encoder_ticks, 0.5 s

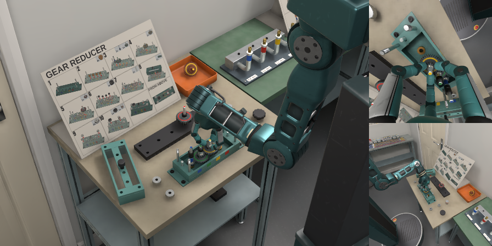R joints -19 -1 100 -39 -90 -104, 395 37 72, 0 0 -100, -51 86 0, 21, tips 0 -19 153, 16 9 153, -16 9 152. Torso joints 824. Base. Camera -499 666 1243, 61 -36 -71, -53 -85 -1
1829,2041,3181,1606,1027,861,21,0,-19,153,16,9,153,-16,9,152,824,0,0,2048

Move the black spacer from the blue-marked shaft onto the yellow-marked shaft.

1766,2038,3316,1628,986,700,28,0,-22,153,19,11,153,-19,11,153,824,0,0,2048
